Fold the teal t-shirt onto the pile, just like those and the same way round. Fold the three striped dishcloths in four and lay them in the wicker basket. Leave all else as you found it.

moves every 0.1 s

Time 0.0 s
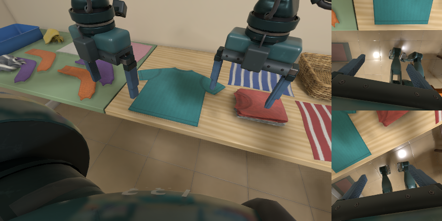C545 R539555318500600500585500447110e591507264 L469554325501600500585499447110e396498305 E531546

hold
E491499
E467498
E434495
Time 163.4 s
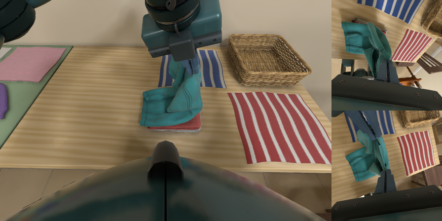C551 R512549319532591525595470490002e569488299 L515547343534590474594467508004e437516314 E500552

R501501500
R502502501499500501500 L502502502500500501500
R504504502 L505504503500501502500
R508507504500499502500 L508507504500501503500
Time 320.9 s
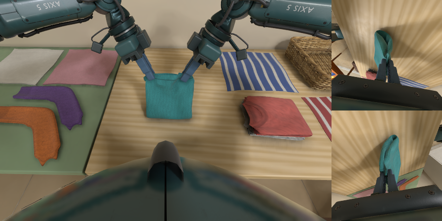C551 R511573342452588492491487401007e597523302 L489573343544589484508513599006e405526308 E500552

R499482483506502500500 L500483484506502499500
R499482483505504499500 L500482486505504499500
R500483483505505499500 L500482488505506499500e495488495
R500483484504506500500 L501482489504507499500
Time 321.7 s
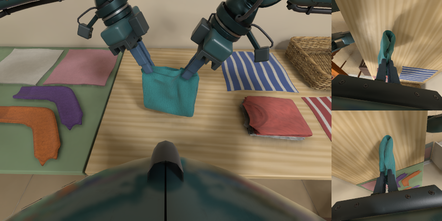C551 R510559329455588511475500403007e604511293 L490559334544589488525501597006e401518304 E500552

R500494493501503500500 L500493497501504500500
R500497497
L500499500
hold
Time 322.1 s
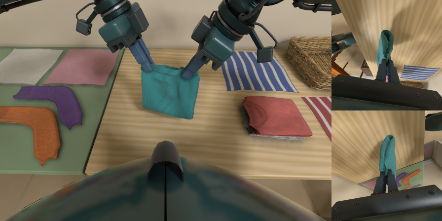C551 R510558327455588513473500404007e605510292 L490558333543589488527500596006e401518304 E500552

hold
R500500500500501500500
hold
hold
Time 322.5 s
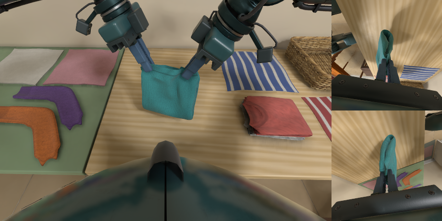C551 R510558327455588513472500404007e605510292 L490558333543589488527500596006e401518304 E500552

hold
hold
hold
hold
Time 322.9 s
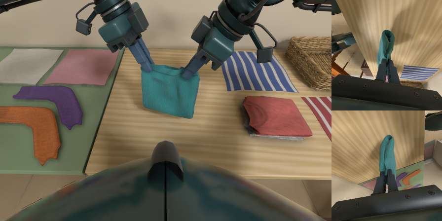C551 R510558327455588513472500404007e605510292 L490558333543589488527500596006e401518304 E500552

hold
hold
R501499499501501500500 L502499501500502500500
R502499498501503499500 L504499501501503499500
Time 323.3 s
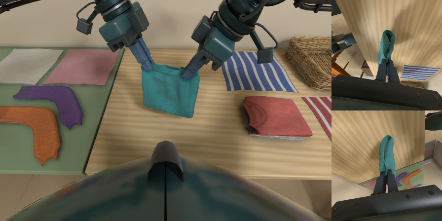C551 R510558327455588514471501404007e605510292 L490558333543589487529500596006e401518304 E500552

R504498497501505499500 L506498501501505499500
R505497497501506499500 L507497501501506499500
R506496496502508499500 L509496502501508499500
R507496495502509499500 L510496502502509498500
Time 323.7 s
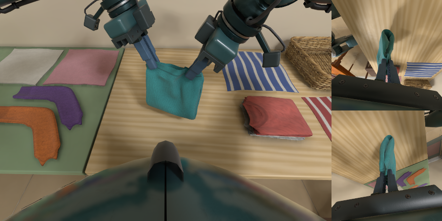C551 R513557326458589520462503408007e606508290 L493556334543589485538498593006e404518306 E500552

R508495494502511499500e504489490 L512496503502511498500
R509495494502512498500 L513496503502512498500
R509496494503512498500 L514495502503511498500
R509496494503511498500 L513495502503511498500
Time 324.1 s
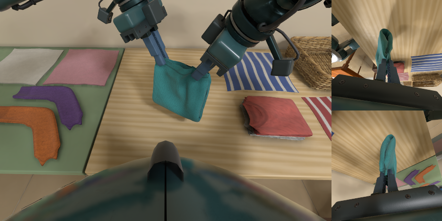C551 R516555323465589530447507415007e608504286 L499554335543588481552493585006e410518309 E500552

R509495494502511498500 L514496502502512498500
R509496495502512498500 L514497502502512498500
R509496495502512498500 L514496502503512498500
R508496495502511498500 L514496502503511498500
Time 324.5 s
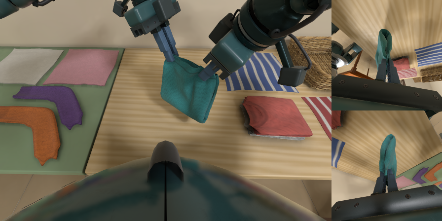C551 R520553321473589538434511426007e608500283 L505553336542588477566488574006e417519312 E500552

R509496496503512498500 L515497501502511498500
R509497496503512498500 L515497501502512498500
R509497496502512499500 L515496501502512498500
R509497496502511498500e497489495 L515497501502512498500
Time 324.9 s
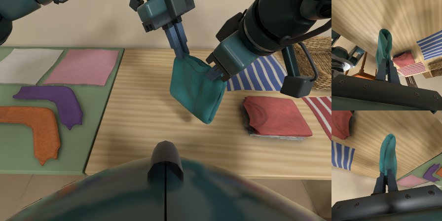C551 R524552319482588545422515439007e608497281 L511551336540588472577485562006e425519314 E500552

R509497496502511498500 L516498501502511498500
R509497496502512497500 L516497500502511497500
R509497496502512497500 L516497500502512496500
R509497496501511496500 L516497500502512496500
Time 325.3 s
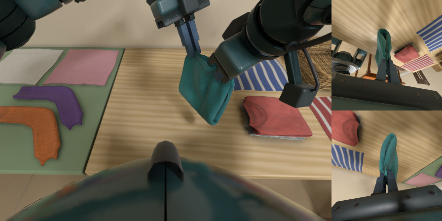C551 R528551317494587550414520453007e606493280 L518550337538587468586479547006e434520315 E500552

R509497497501511496500 L516498500501511496500
R509498497501512496500 L517498500501511496500
R509498496501512496500 L517498500501511496500
R509497496501511496500 L517497499501511496500
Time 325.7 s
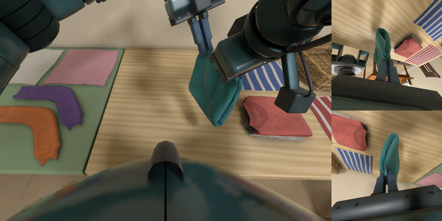C551 R532549316507586551409526468007e602488280 L525549337537585463591474532006e443520315 E500552

R509498496501511496500 L518498499501511496500
R509498497501512496500 L518498499501512496500
R509498497501512496500e489488498 L518498499502511496500
R509498497501511496500e489488498 L517498499502511496500
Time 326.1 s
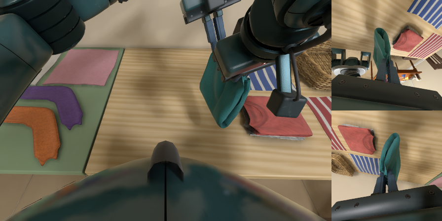C551 R535549314520584550406532484007e598484280 L533548336536584459593468516006e454520314 E500552

R508498497502510496500 L517498498501511496500
R508499497501510496500 L516499498501510497500
R506499498501509497500 L514499499501508497500
R505498499501507498500 L511499499501507498500
